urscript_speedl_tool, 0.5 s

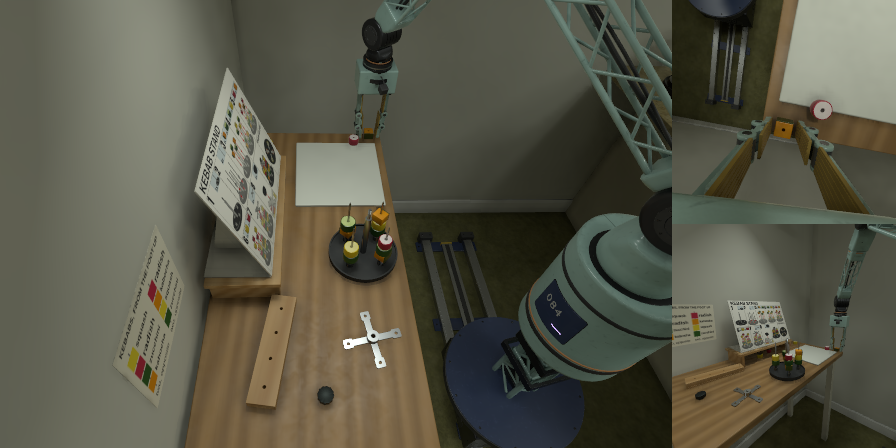R 155 845 1137, 0 100 0, -99 0 -11, 48. Base. Camera 874, 4 77 64, 100 -5 0

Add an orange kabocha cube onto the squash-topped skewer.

speedl(in_tool([0.000, 0.000, 0.000, 0.00, 0.00, 0.00]), a=5)
rq_move(255)
set_base([0.000, 0.000, 0.000])
